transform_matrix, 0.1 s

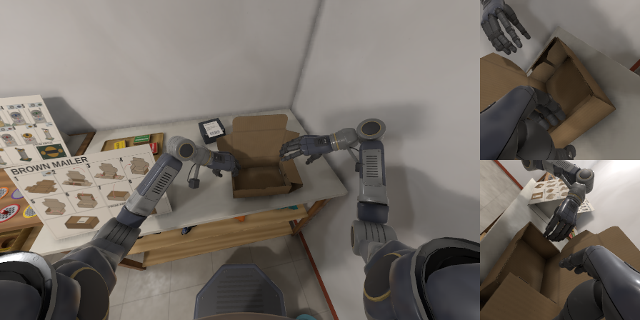R 493 -228 149, 24 29 -93, -1 95 30, 96, tips 15 -10 124, 21 100 126, 4 105 125, -13 105 122, -28 103 103. L 478 40 84, 22 -3 -97, -8 100 -5, 38, tips 15 -20 124, 21 -73 125, 4 -74 125, -13 -73 122, -27 -76 109. Base. Camera 105 -2 623, 64 -2 -77, -3 -100 0
right matrix: -0.971 -0.007 0.241 0.493 0.065 0.954 0.293 -0.228 -0.232 0.300 -0.925 0.149; gripper: 0.096; thumb: 0.015 -0.010 0.124; index: 0.021 0.100 0.126; middle: 0.004 0.105 0.125; ring: -0.013 0.105 0.122; little: -0.028 0.103 0.103
left matrix: -0.972 -0.082 0.221 0.478 -0.091 0.995 -0.035 0.040 -0.217 -0.054 -0.975 0.084; gripper: 0.038; thumb: 0.015 -0.020 0.124; index: 0.021 -0.073 0.125; middle: 0.004 -0.074 0.125; ring: -0.013 -0.073 0.122; little: -0.027 -0.076 0.109
base: 0.000 0.000 0.000

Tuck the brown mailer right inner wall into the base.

right matrix: -0.971 -0.007 0.239 0.497 0.065 0.954 0.293 -0.228 -0.230 0.300 -0.926 0.148; index: 0.021 0.104 0.124; ring: -0.012 0.105 0.122
left matrix: -0.974 -0.085 0.212 0.481 -0.086 0.996 0.007 0.041 -0.211 -0.012 -0.977 0.067; gripper: 0.044; index: 0.023 -0.085 0.126
